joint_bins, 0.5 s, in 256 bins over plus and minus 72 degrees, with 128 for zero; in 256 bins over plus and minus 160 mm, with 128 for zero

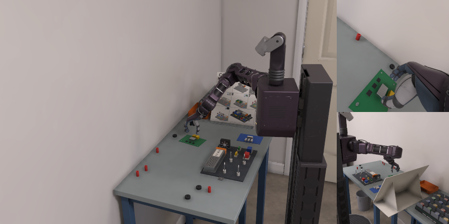R joints 86 66 -114 125 33 -71 100, 446 -260 61, 0 0 -100, 92 -40 -1, 46, tips 13 10 104, 20 69 105, 6 69 105, -9 34 56, -18 33 50. Torso joints 654. Base. Camera 204 1527 992, 18 -89 -41, -98 -18 -5

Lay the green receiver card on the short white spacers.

126 127 128 127 127 127 131 147 128 128 128 128 128 128 128 128 128 128 128 128 128 128 128 128 128 128 128
